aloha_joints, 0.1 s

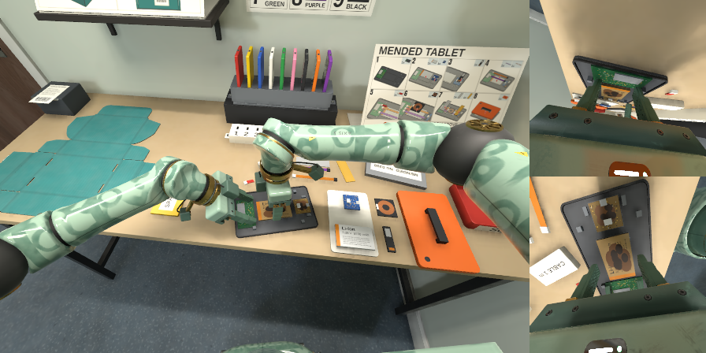R joints 82 20 -94 94 -136 98 132, 459 -53 39, 0 0 -100, -100 -7 0, 68. L joints 54 32 -70 98 -121 62 129, 456 12 22, 5 -66 -75, 100 7 0, 56. Torso joints 306. Base. Head -4 52. Camera 152 -5 536, 62 -5 -78, -7 -100 0
[0.949, 0.564, -1.215, 1.711, -2.113, 1.076, 2.247, 0.51, 1.428, 0.349, -1.641, 1.641, -2.382, 1.710, 2.305, 0.62, 0.306, 0.000, 0.000, 0.000, -0.074, 0.899]

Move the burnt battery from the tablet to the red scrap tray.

[0.941, 0.554, -1.229, 1.694, -2.136, 1.068, 2.251, 0.51, 1.418, 0.345, -1.643, 1.626, -2.384, 1.700, 2.300, 0.62, 0.305, 0.000, 0.000, 0.000, -0.073, 0.900]
